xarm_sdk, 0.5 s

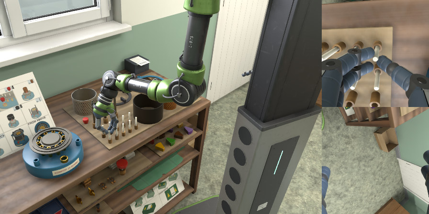R 212 -216 226, 55 3 -84, 84 5 55, 126, tips 0 -75 146, 12 74 147, -12 74 147. L 353 444 79, -4 -10 -99, -17 98 -9, 3, tips 0 10 146, 12 -10 147, -12 -9 147. Base. Camera -645 700 909, 73 -38 -57, -43 -90 3
right.set_servo_cartesian([211.6, -215.6, 226.4, 146.9, 0.1, 93.1])
right.set_gripper_position(850)
right.move_thumb(0.0, -74.9, 145.6)
right.move_index(11.5, 73.7, 146.7)
right.move_middle(-11.5, 73.7, 146.7)
left.set_servo_cartesian([353.2, 443.6, 78.7, -175.0, -3.4, -170.5])
left.set_gripper_position(19)
left.move_thumb(0.0, 10.4, 145.7)
left.move_index(11.5, -9.7, 147.1)
left.move_middle(-11.5, -9.3, 146.9)
base.move(0.0, 0.0, 0.0)

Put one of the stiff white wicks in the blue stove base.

right.set_servo_cartesian([211.5, -215.6, 226.4, 146.9, 0.1, 93.1])
right.move_index(11.5, 73.6, 146.8)
right.move_middle(-11.5, 73.6, 146.8)
left.set_servo_cartesian([354.1, 465.2, 123.2, -175.1, -3.4, -169.5])
left.set_gripper_position(0)
left.move_thumb(0.0, 1.6, 141.5)
left.move_index(11.5, -2.1, 144.1)
left.move_middle(-11.5, -1.9, 144.2)
base.move(0.2, 0.1, 0.0)
